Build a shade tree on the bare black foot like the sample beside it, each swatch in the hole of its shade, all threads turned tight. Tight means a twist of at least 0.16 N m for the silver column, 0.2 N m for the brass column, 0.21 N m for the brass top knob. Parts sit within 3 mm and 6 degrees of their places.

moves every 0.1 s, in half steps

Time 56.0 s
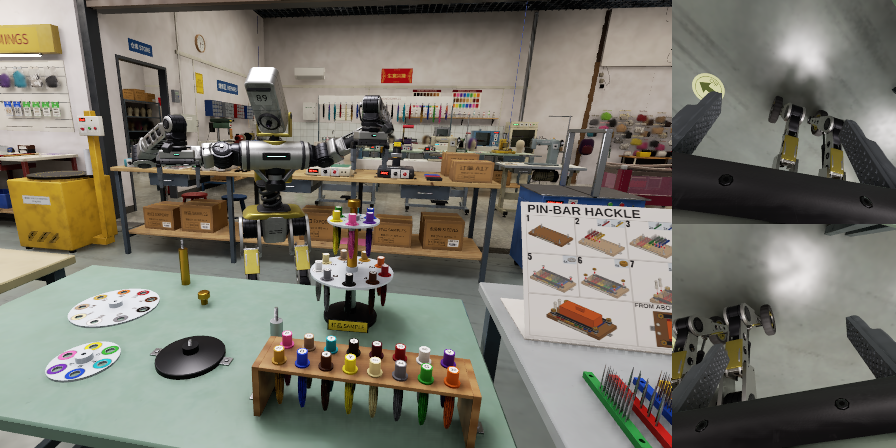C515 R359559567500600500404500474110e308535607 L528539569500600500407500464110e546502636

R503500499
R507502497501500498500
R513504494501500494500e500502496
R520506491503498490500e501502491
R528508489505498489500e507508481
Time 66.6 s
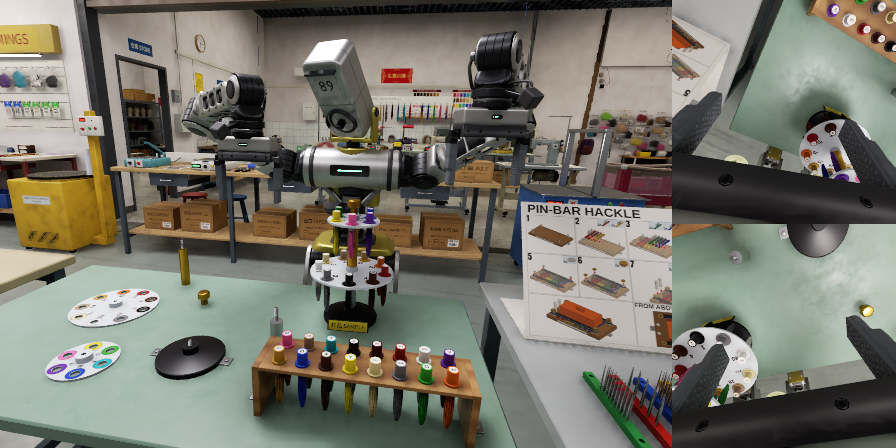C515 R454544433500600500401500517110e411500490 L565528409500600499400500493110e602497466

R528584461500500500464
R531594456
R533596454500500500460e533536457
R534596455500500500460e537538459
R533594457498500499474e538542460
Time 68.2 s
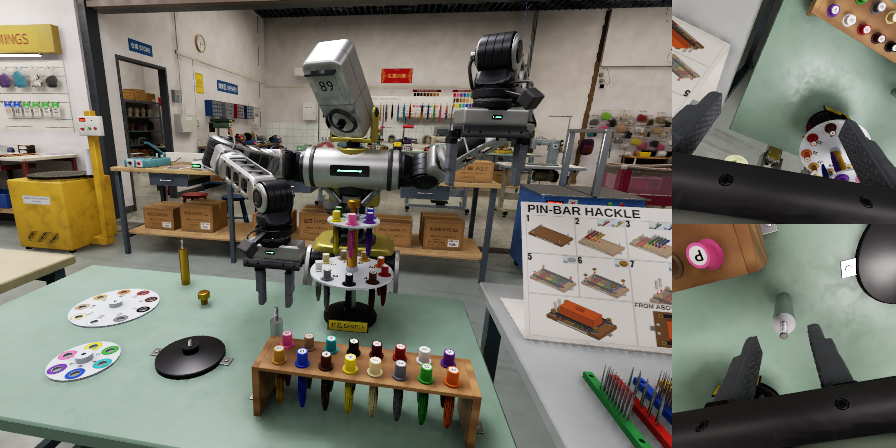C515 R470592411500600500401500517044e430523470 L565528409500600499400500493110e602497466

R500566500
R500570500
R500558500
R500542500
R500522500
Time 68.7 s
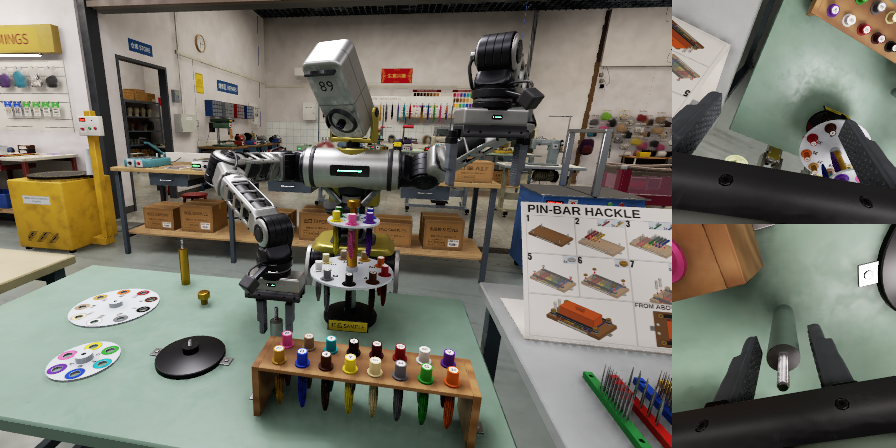C515 R470608411500600500401500517044e431531468 L565528409500600499400500493110e602497466

R500508500
hold
hold
R500498500500500500476
hold
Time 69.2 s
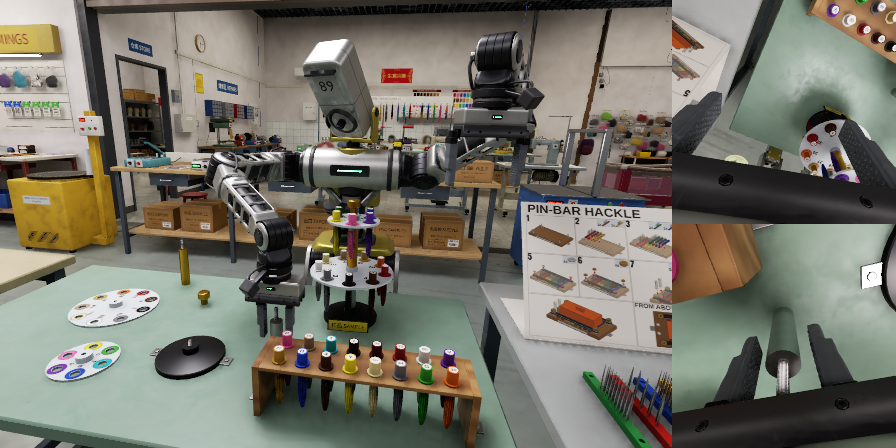C515 R470609411500600500401500517039e431532468 L565528409500600499400500493110e602497466

hold
R500500500
hold
R500500500500500500493
R500500500500500500504
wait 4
R500476500
R493450500
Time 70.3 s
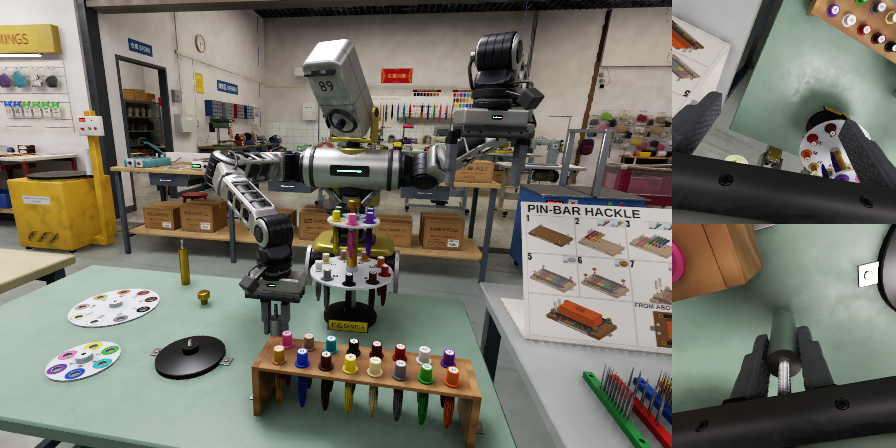C515 R470605411500600500401500517025e431531468 L565528409500600500400500493110e602497466

R469432500500498500500
R441426501500496500500
R415440502500492500500e451464526
R398458501500492500500
R393466503502492501500
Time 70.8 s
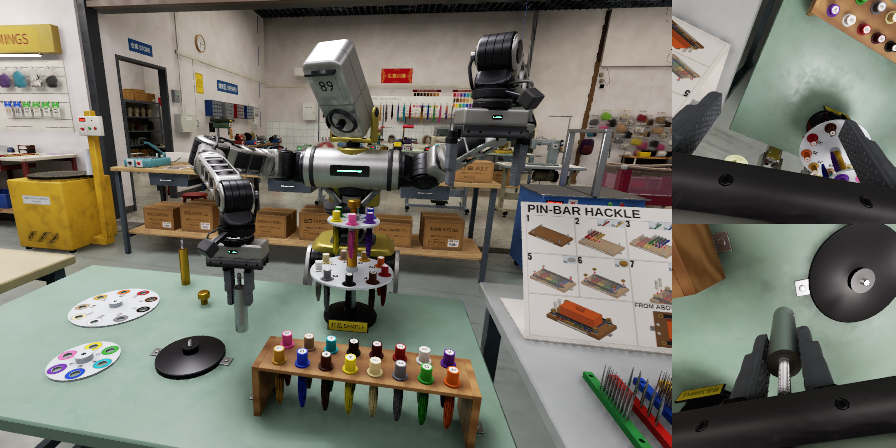C515 R449590412500600500401500511025e419522475 L565528409500600500400500493110e602497466

R395466504500492500500
R402468503500492500500
R412474503500494500500
R433480502500496500500
R455486501499496502500
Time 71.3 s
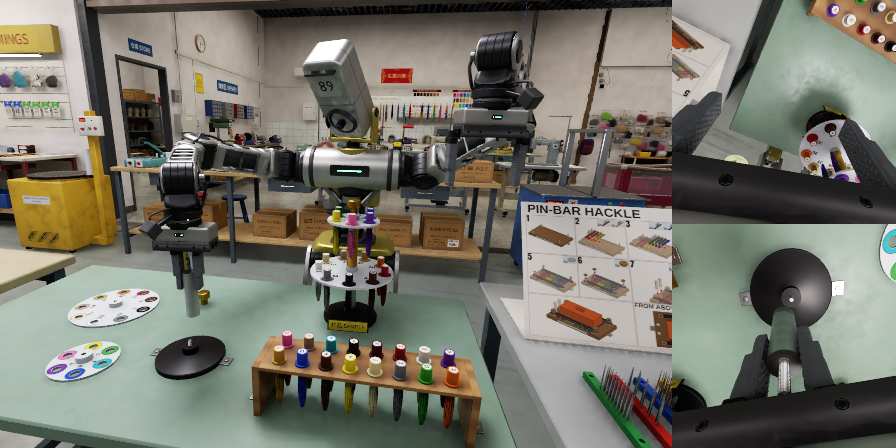C515 R426583413501600500400501505025e409521482 L565528409500600500400500493110e602497466

R478492498
R494496499
hold
hold
R500530500
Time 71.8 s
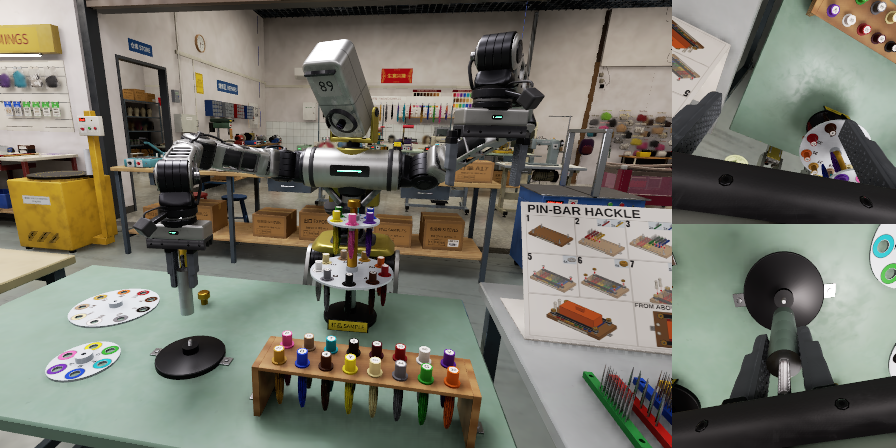C515 R424583412500600499400500505025e408521483 L565528409500600499400500493110e602497466

R500560500
R499570502
R500560500e502524492
R500536500e505510491
R500510500500500500500
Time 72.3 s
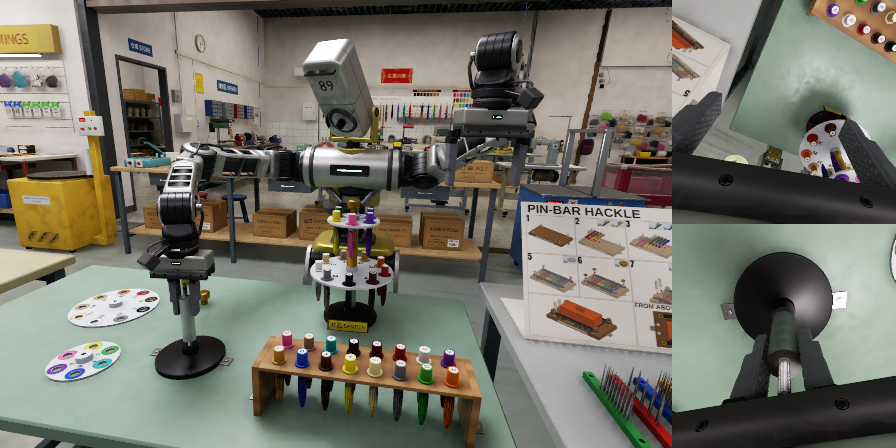C515 R424598413500600500400500505025e409527482 L565528409500600500400500493110e602497466

hold
hold
R500500500
R500502500
R500506500
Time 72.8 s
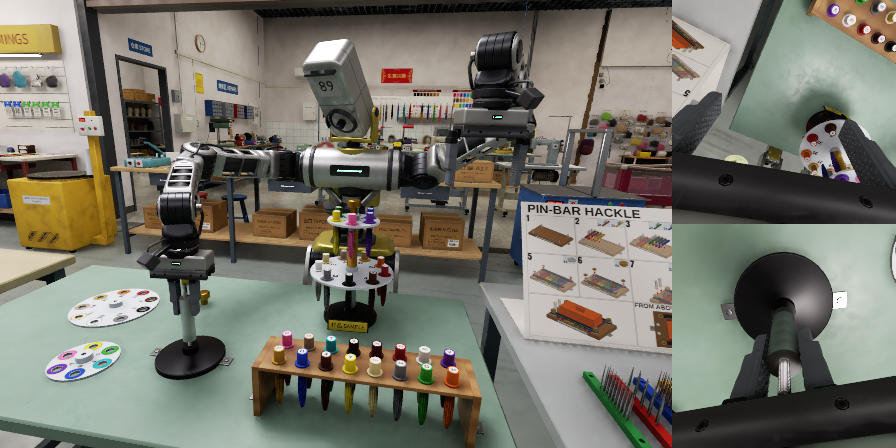C515 R424598413500600500400500505025e409527482 L565528409500600500400500493110e602497466

R502508501
R502506501
R500506500
R500508500
R500508500
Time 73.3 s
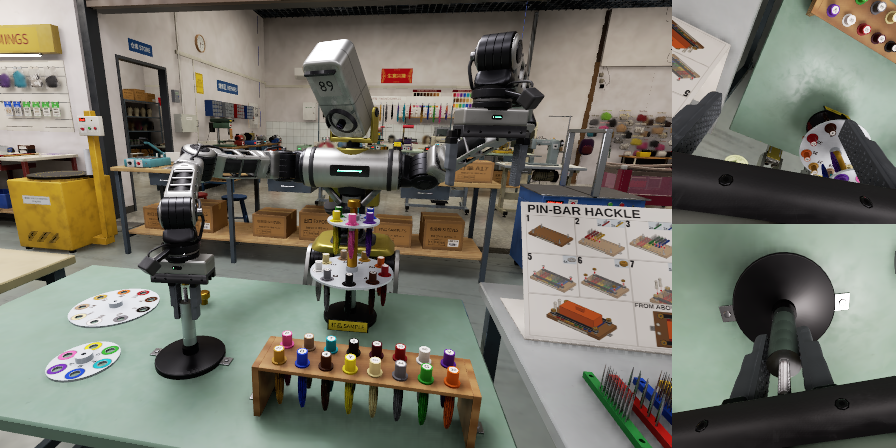C515 R424600413500600500400500505025e409528481 L565528409500600499400500493110e602497466

R500506500
hold
hold
hold
R500502500501550498500
R500502500501600498500
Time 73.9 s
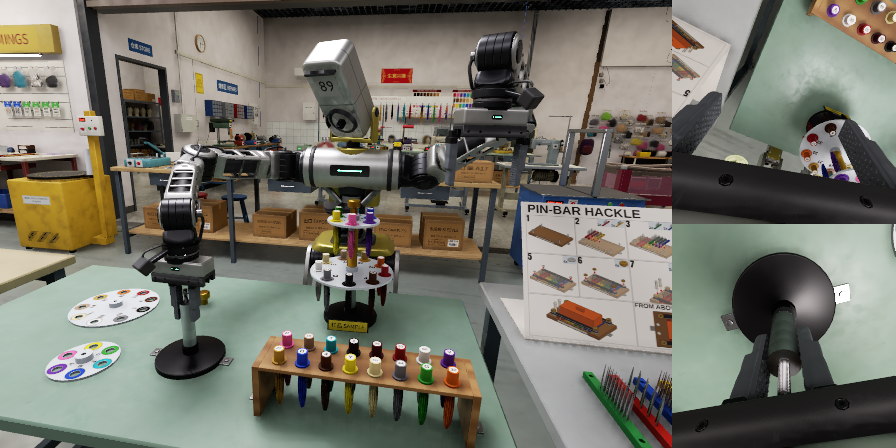C515 R424600413500600500405500530025e409528481 L565528409500600499400500493110e602497466

R500502500500616500500
R500502500500618500500
R502502501501618498500e504492498
R502502501500618500500
R502502501500618500500
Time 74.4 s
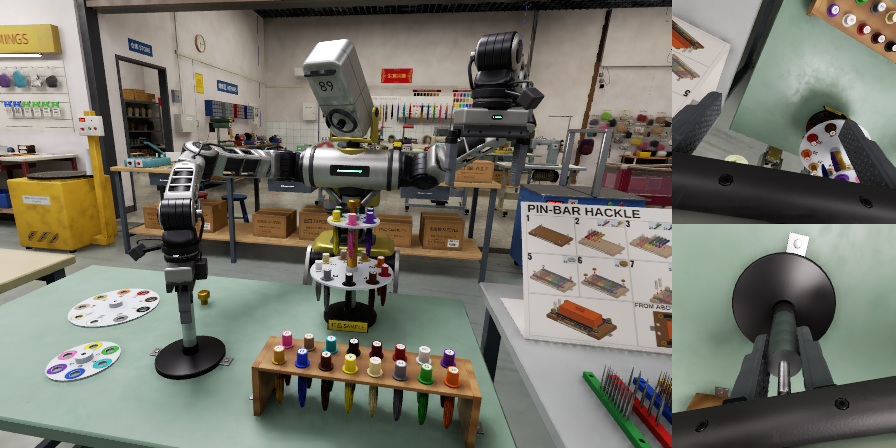C515 R424600413500600500485500599025e410526481 L565528409500600499400500493110e602497466

R502502501500618500500
R502502501500618500500e507486497
R502502501500618500500
R502502501500620500500
R502502501500620500500
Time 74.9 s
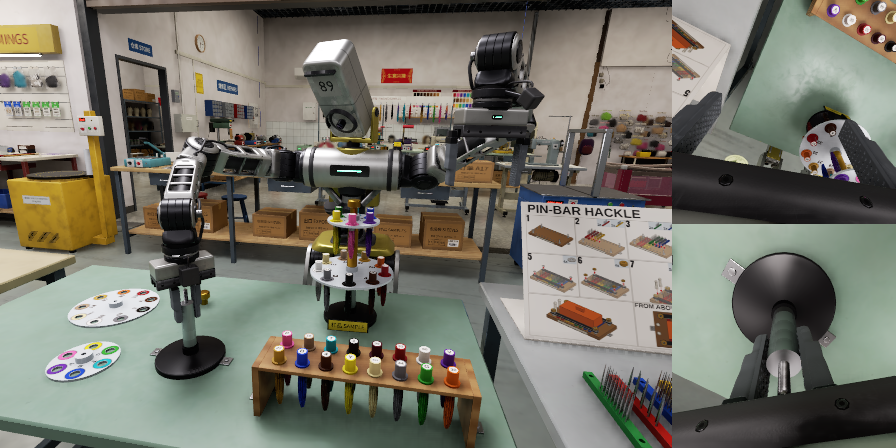C515 R424600413500600500583500556025e411524480 L565528409500600499400500493110e602497466

R502502501500618500500
R502502501500618500500e499504497
R501502498500618500500
R501502498500618500500
R500502500500618500500e498506499
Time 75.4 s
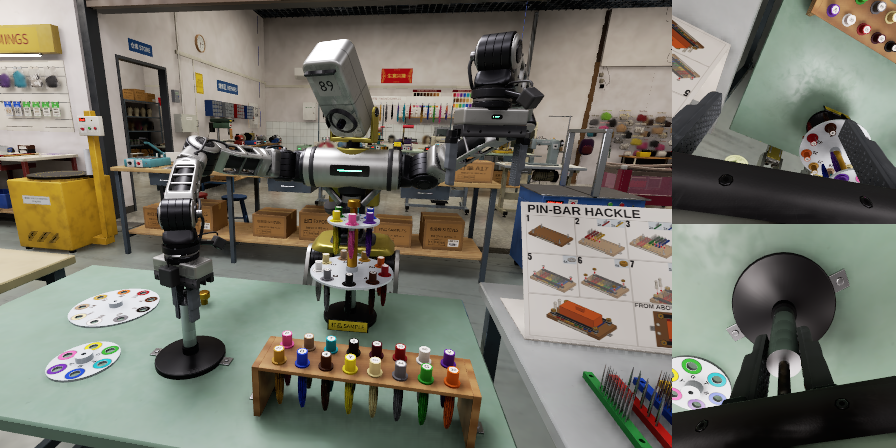C515 R424600413500600500586500450025e411523480 L565528409500600499400500493110e602497466

R500502500500618500500
R500502500500618500500
R501502498500618500500
R500502500500620500500e500504496
R500504500500610500513
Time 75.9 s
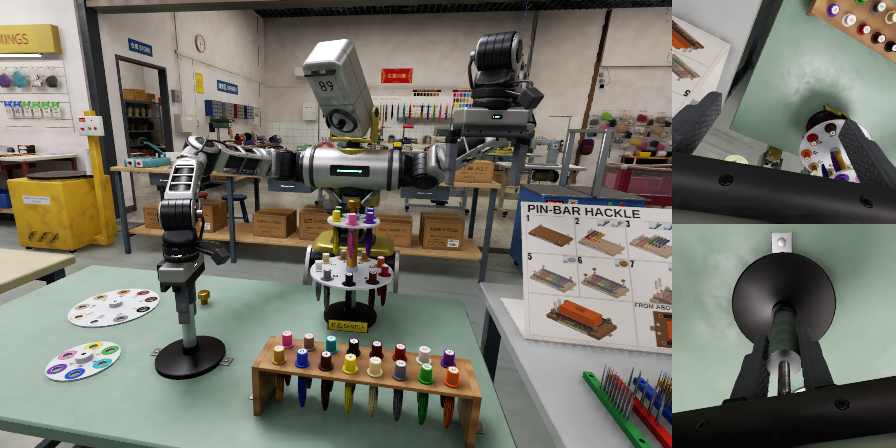C515 R424601413500600500493500400031e411523480 L565528409500600499400500493110e602497466

R500504500500568500500
R500500500500524500500
hold
R498498499500492500500
R500500500500450500500
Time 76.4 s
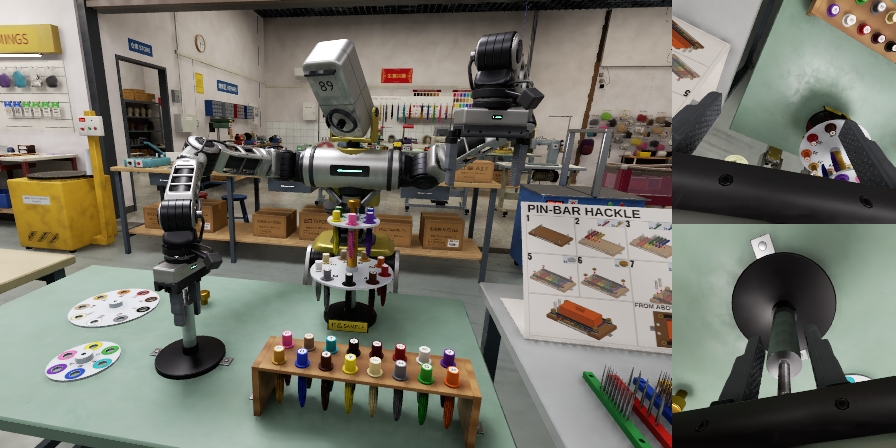C515 R424601413500600500480500402038e411523480 L565528409500600500400500493110e602497466

R500500500500406500500
R500500500500386500500
R500500500500382500500
R500500500500382500500
R500500500500382500500
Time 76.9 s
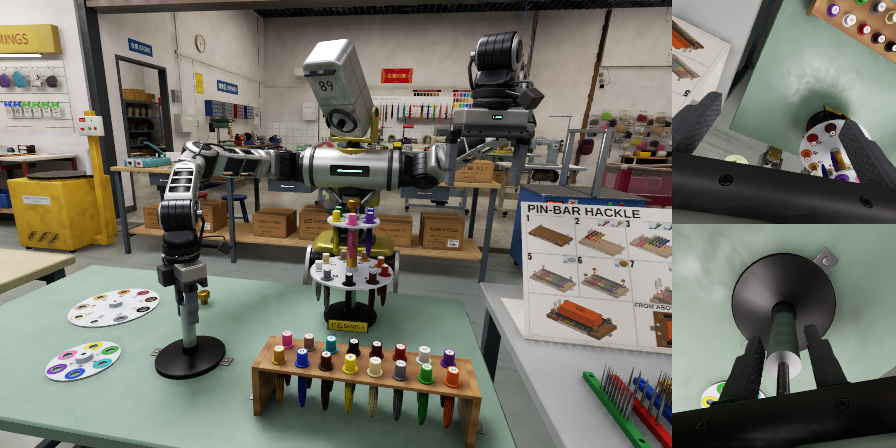C515 R424601413500600500577500436038e410526481 L565528409500600500400500493110e602497466

R500502500500382500500
R500500500500382500500e501500498
R498500499500382500500
R500500500500380500500
R499500502500380500500
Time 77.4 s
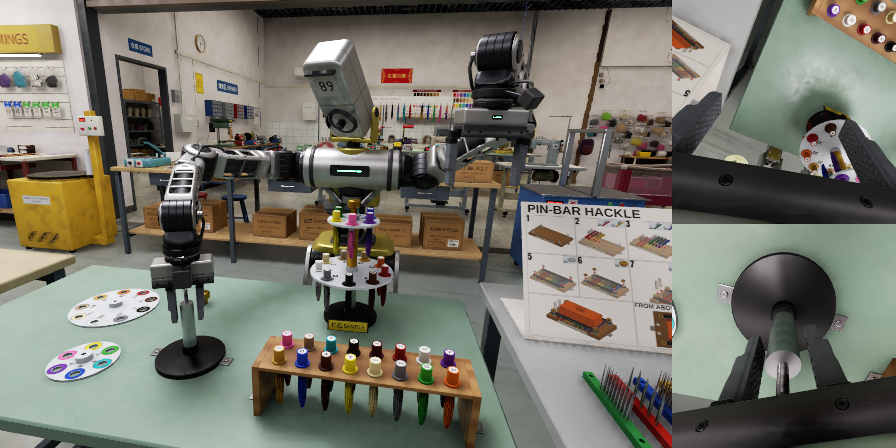C515 R424601413500600500591500542038e409528481 L565528409500600500400500493110e602497466

R500500500499382497500
R500500500501382498500
R500500500500382500500
R501500498498382499500
R500502500500382500500e500502500
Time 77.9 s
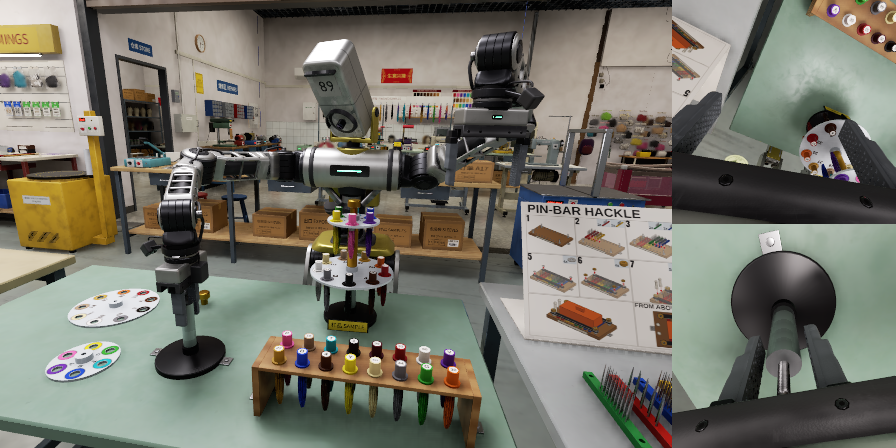C515 R424601413500600500502500600038e408530481 L565528409500600499400500493110e602497466

R500500500500382500500
R500498500500382500500
R499500502500382500500
R500500500500382500500
R500502500500382500500
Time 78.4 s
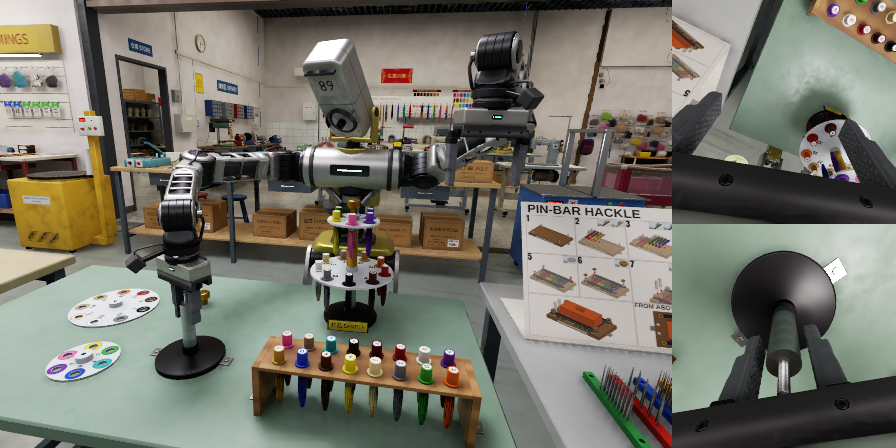C515 R424601413500600500411500545038e408532482 L565528409500600500400500493110e602497466

R500500500500390500482
R500500500500432500500
R500500500500476500500
hold
hold
R500500500500500500493
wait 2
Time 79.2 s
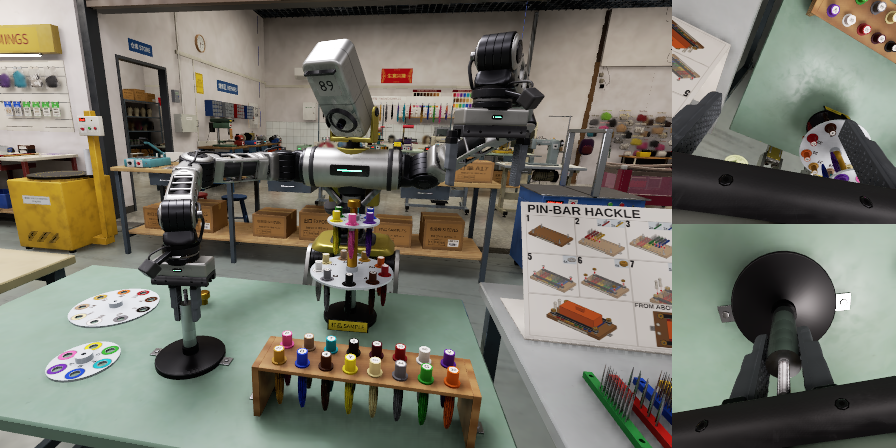C515 R424601413500600500400500505025e408533482 L565528409500600499400500493110e602497466

R501500498500550500500e505490496
R500500500500600500500
R500500500500616500500
R500500500500618500500
R500500500500618500500
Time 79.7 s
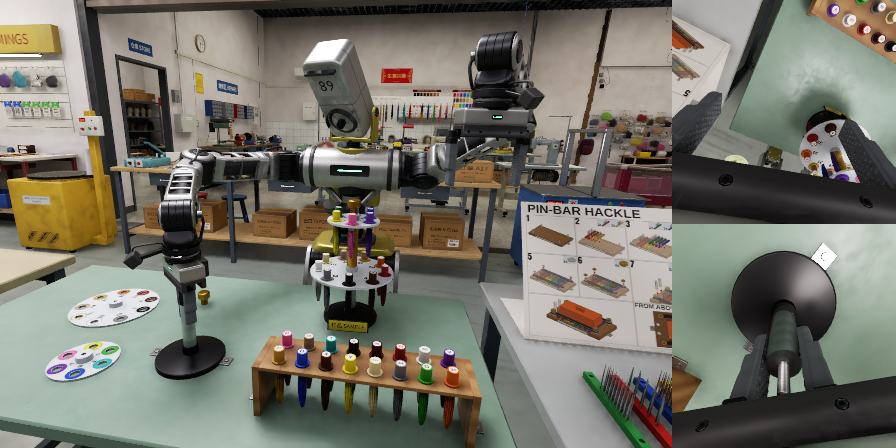C515 R424601413500600500444500583025e408531481 L565528409500600500400500493110e602497466

R500500500500618500500
R500500500500620500500
R499500502500620500500e501492498
R499500502500618500500
R499500502500618500500
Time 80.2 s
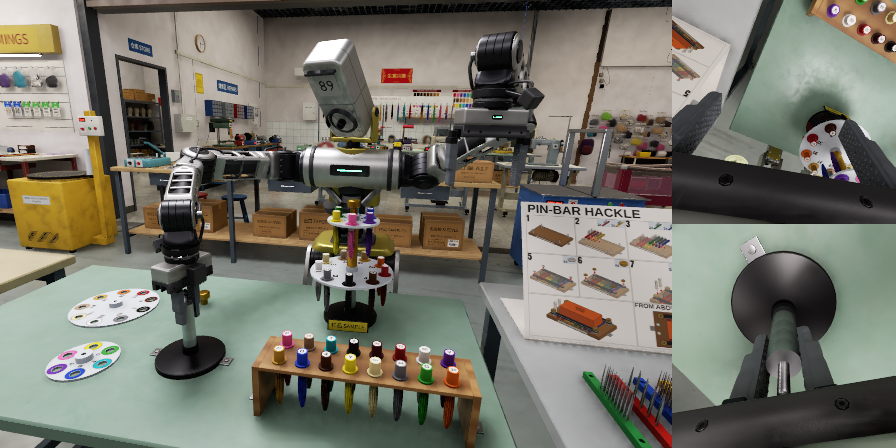C515 R424601413500600500550500586025e408530481 L565528409500600500400500493110e602497466

R499500502502618501500
R499500502502618501500e505486499
R501500503500618500500
R501500503502618501500
R501500503502618501500
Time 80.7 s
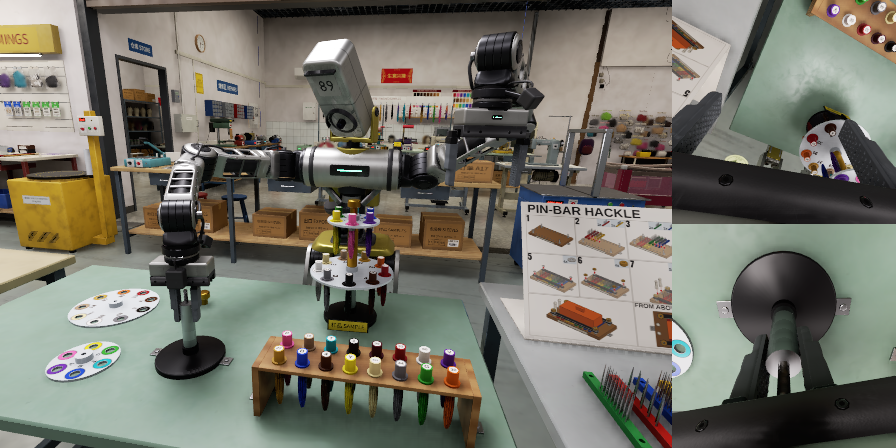C515 R424601413500600500600500492025e409527481 L565528409500600500400500493110e602497466

R501500503500620500500
R501500503500620500500
R502500504500618500500
R502500504501618498500e505490496
R503500502501618498500
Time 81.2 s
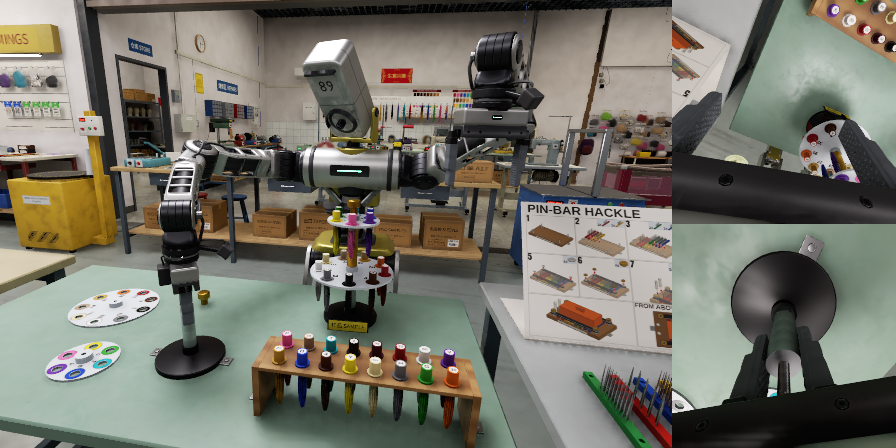C515 R424601413500600500536500407025e410526481 L565528409500600500400500493110e602497466

R503500502500618500500
R503500502500610500513
R503500502501568498500
R502500501501524498500
hold
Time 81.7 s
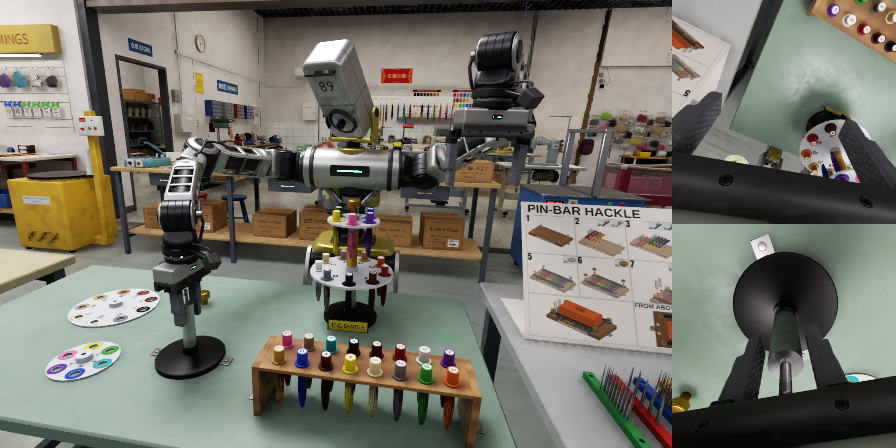C515 R424601413501600500473501404038e411524480 L565528409500600499400500493110e602497466

R501500498500490500500
R500500500499448502500
R500500500499406502500
R499502502500386500500e497504501
R500500500501382498500
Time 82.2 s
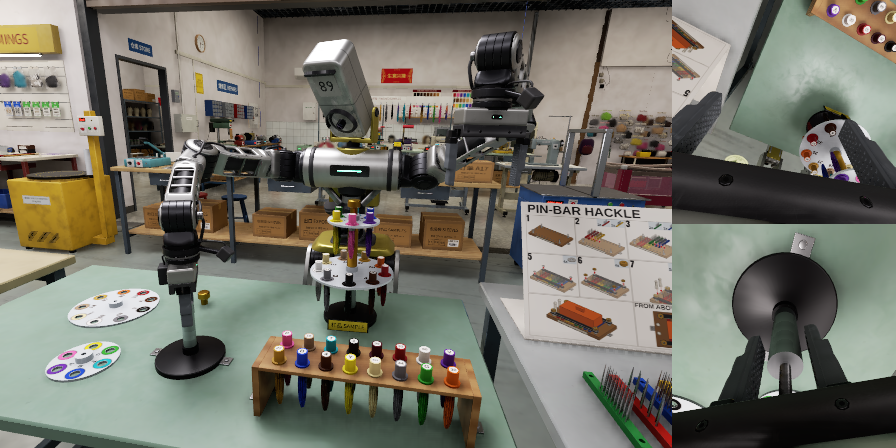C515 R424601413500600500531500405038e410525480 L565528409500600499400500493110e602497466

R500500500500382500500
R500500500500382500500
R500500500500382500500
R500500500500382500500
R500500500500382500500
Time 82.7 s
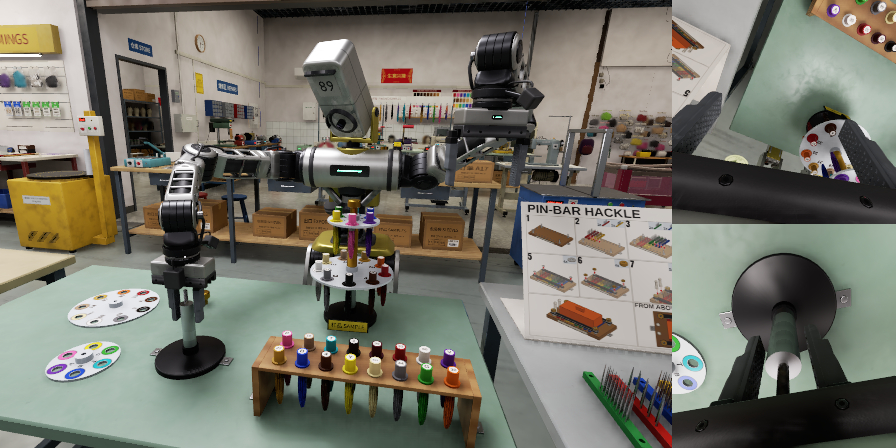C515 R424601413500600500600500498038e409528481 L565528409500600500400500493110e602497466

R500500500500382500500
R498500499500382500500e498502503
R500500500501382498500
R500500500501382498500
R500500500500382500500
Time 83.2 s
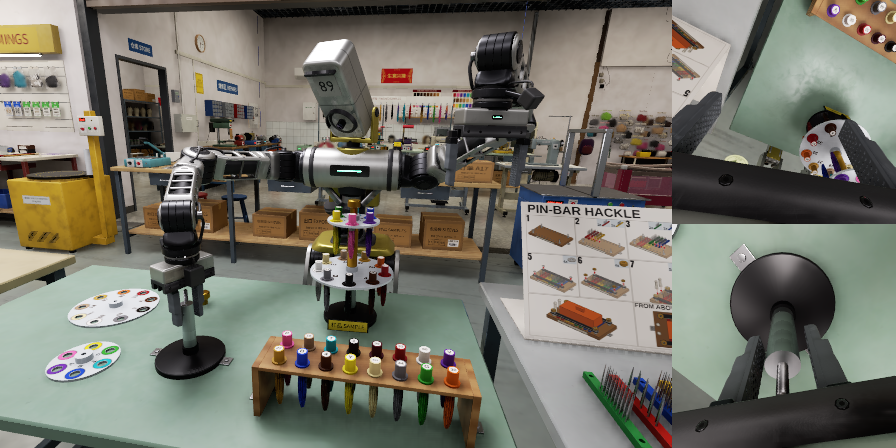C515 R424601413500600501545500589038e409530481 L565528409500600500400500493110e602497466

R500500500498382499500
R500500500500382500500
R500500500500382500500e501500498
R500500500500380500500
R500500500500380500500
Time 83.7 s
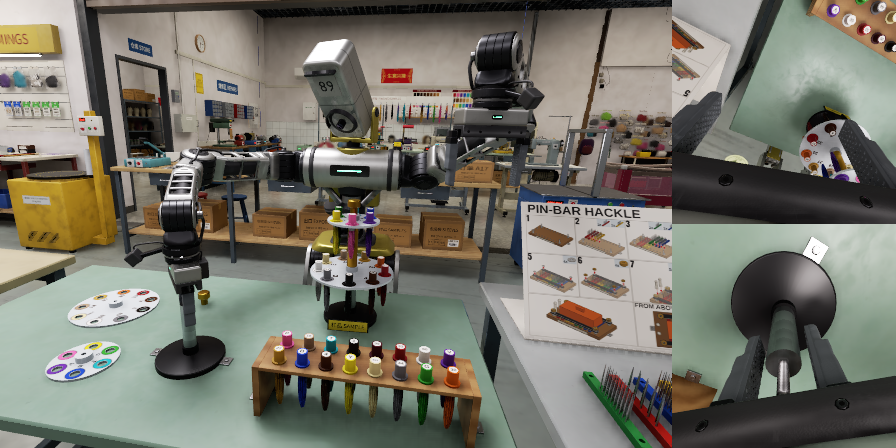C515 R424601413500600500439500579038e408531482 L565528409500600499400500493110e602497466

R500500500500382500500
R500500500500382500500
R500502500500390500482
R500500500500432500500
R500500500500476500500
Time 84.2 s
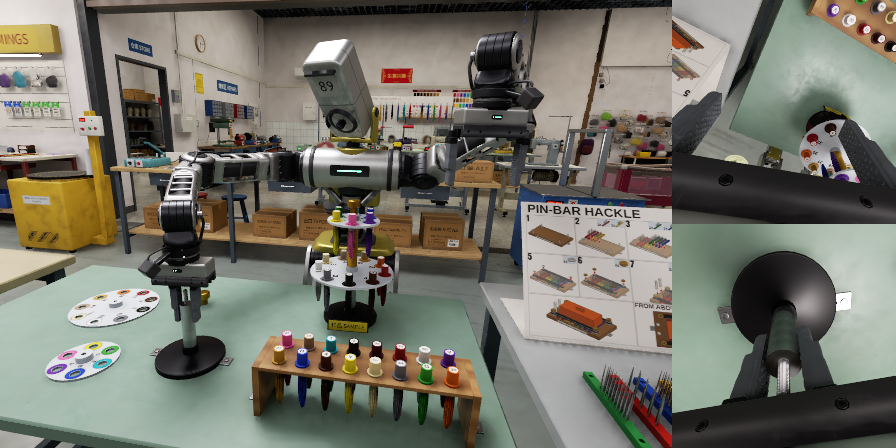C515 R424601413500600500400500505025e408533482 L565528409500600500400500493110e602497466

hold
hold
R500500500500500500493
hold
R500500500500502500504
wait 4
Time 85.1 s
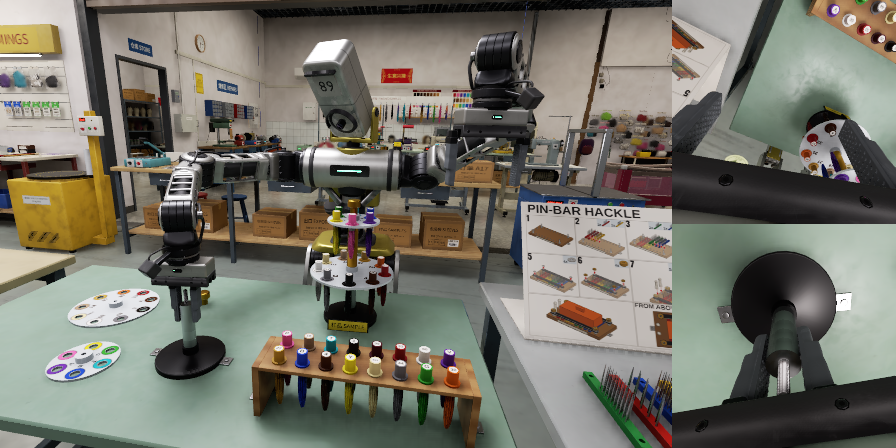C515 R424601413500600500400500505025e408533482 L565528409500600499400500493110e602497466

R500500500500548500500e502494497
R500500500500598500500
R500500500500618500500
R500500500500618500500
R500500500500618500500e503490499
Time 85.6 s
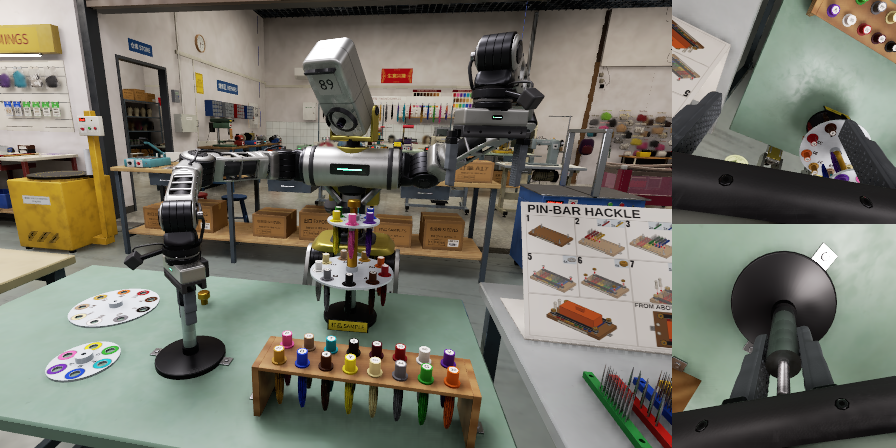C515 R424601413500600500444500583025e408532482 L565528409500600500400500493110e602496466

R500500500500618500500
R499500502500618500500
R499500502500618500500
R499500502500620500500
R499500502500620500500
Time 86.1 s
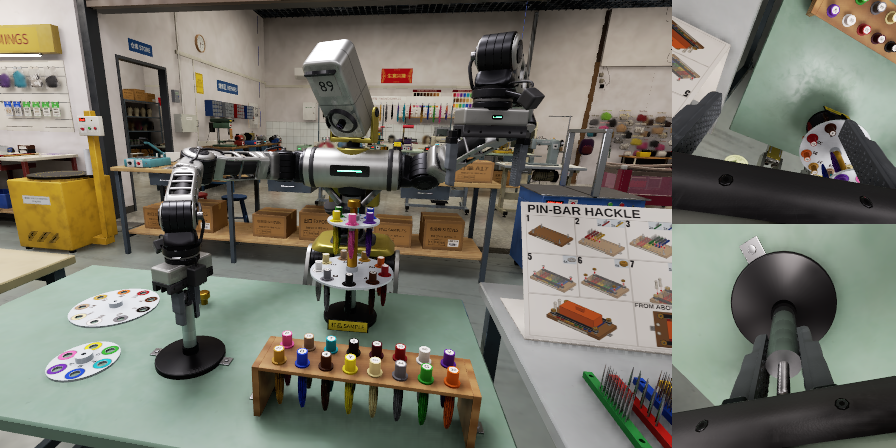C515 R424601413500600500550500586025e409530481 L565528409500600500400500493110e602497466

R499500502500618500500e503488499
R499500502500618500500
R501500503500618500500
R501500503500618500500
R501500503500618500500
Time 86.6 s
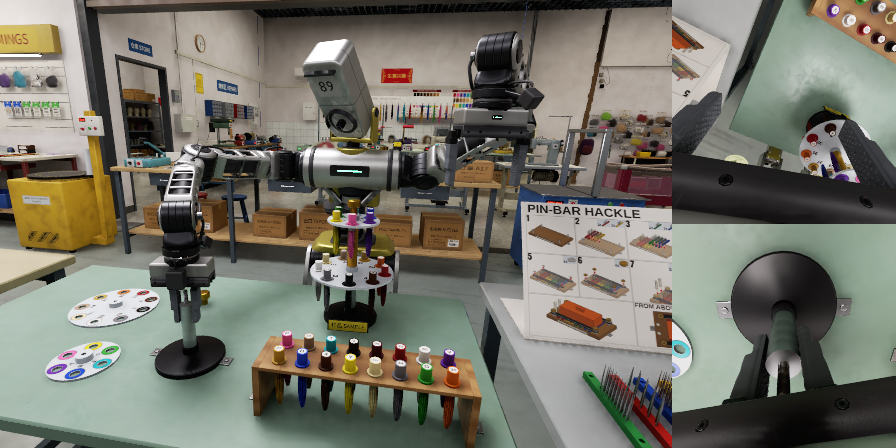C515 R424601413500600500600500504025e409528481 L565528409500600500400500493110e602497466

R501500503500618500500
R501500503500620500500e503488499
R502500504500620500500
R502500504500618500500
R502500504500618500500
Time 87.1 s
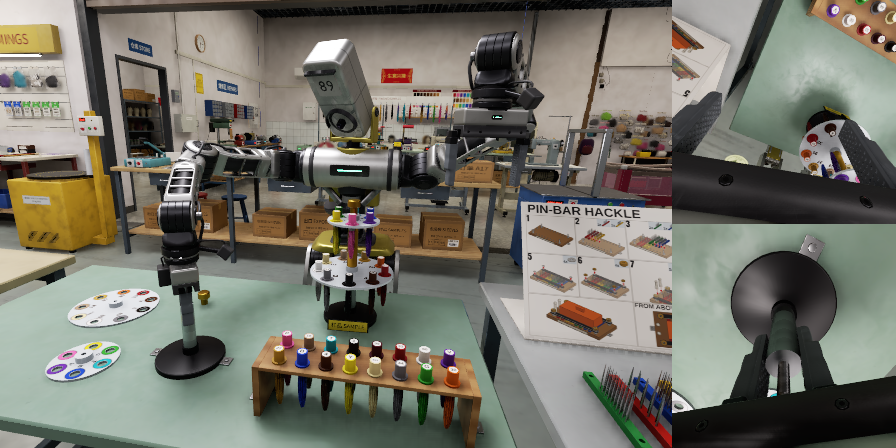C515 R424602413500600500536500407025e410526480 L565528409500600500400500493110e602497466

R503500502500618500500
R503500502500610500513
R503500502500568500500
R502500501500524500500
R500500500
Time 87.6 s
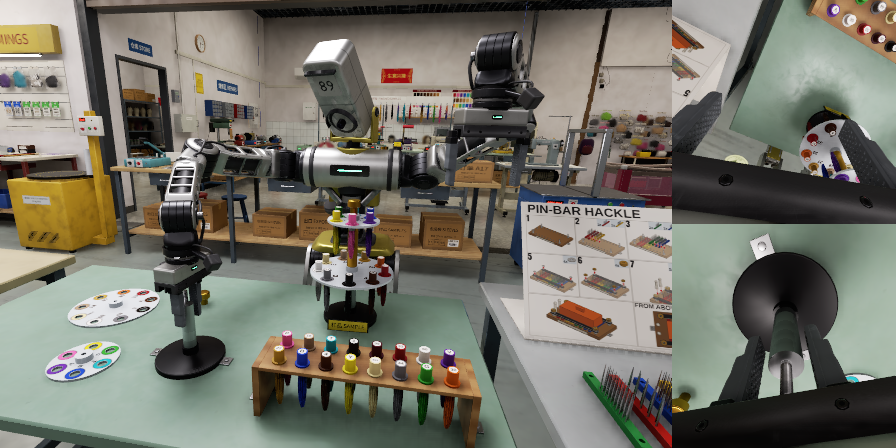C515 R424601413500600500472500404038e411525480 L565528409500600500400500493110e602497466

R500500500500490500500
R500500500500448500500e501500498
R500500500500406500500
R500500500500386500500
R500500500500382500500
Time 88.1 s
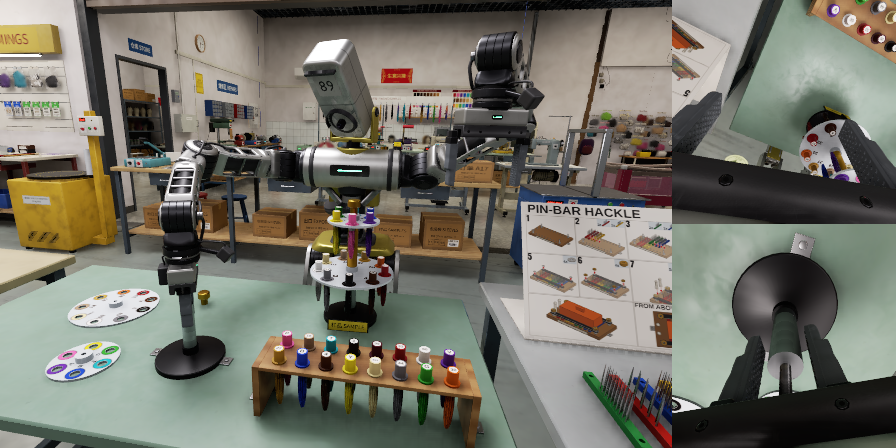C515 R424602413500600500542500409038e410526480 L565528409500600500400500493110e602497466

R500500500500382500500
R498500499500382500500
R498500499500382500500e499502502
R498500499500382500500
R500500500500382500500
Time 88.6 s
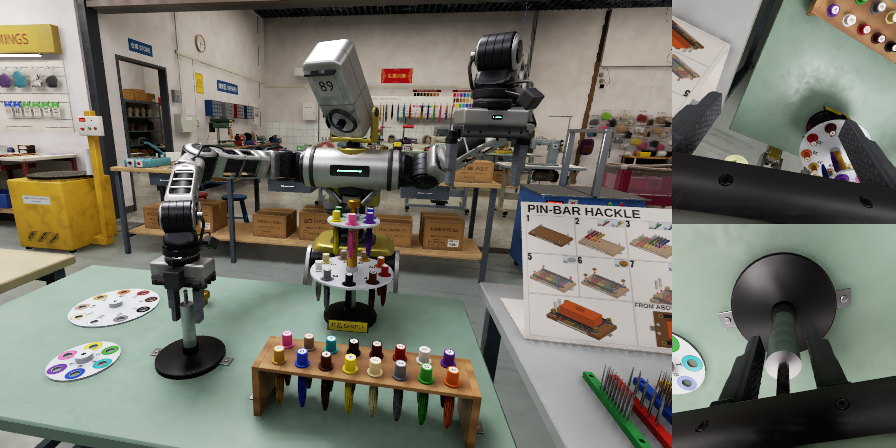C515 R424601413500600500599500487038e410527481 L565528409500600500400500493110e602497466

R499500502500382500500
R500500500501382498500
R500500500501382498500
R502500501500382500500
R500500500498382499500
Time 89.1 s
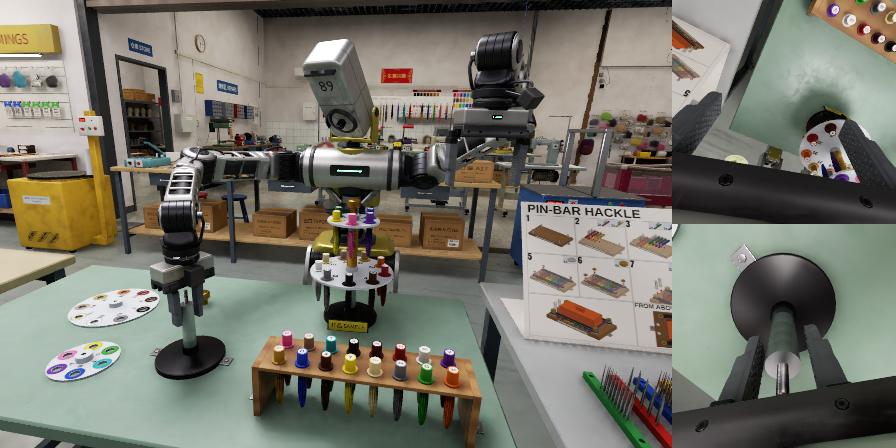C515 R424601413500600500545500589038e409530481 L565528409500600499400500493110e602497466

R500500500498382499500e499500497
R500500500500382500500
R503500499500380500500
R500502500500380500500
R498500499500382500500
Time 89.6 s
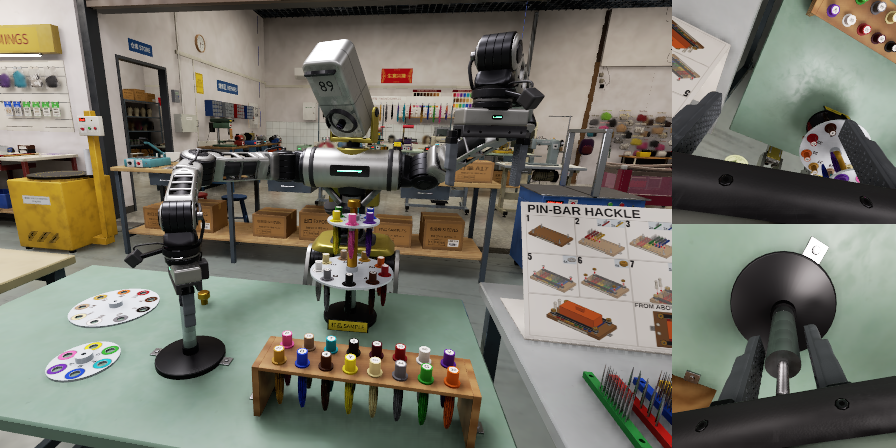C515 R424602413500600500439500579038e408531482 L565528409500600500400500493110e602497466

R500500500500382500500
R500500500500382500500
R500500500500390500482
R500500500500432500500
R500500500500476500500
